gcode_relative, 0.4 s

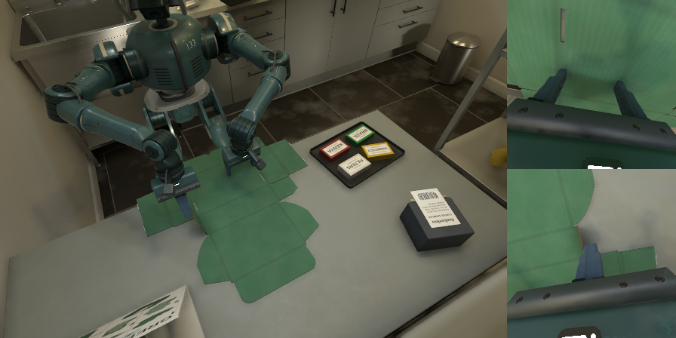R 631 -168 875, 33 -2 -94, -1 -100 2, 0. L 509 48 817, -23 0 -97, 1 -100 0, 79. Base. Camera 1105 -165 1542, -60 26 -76, 45 89 -5

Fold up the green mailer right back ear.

T1 G91 G1 X-0.3 Y49.2 Z-7.4 A0.2 B-3.4 C0.0 S0.0
T2 G91 G1 X0.0 Y0.0 Z0.0 A0.0 B0.0 C0.0 S80.0
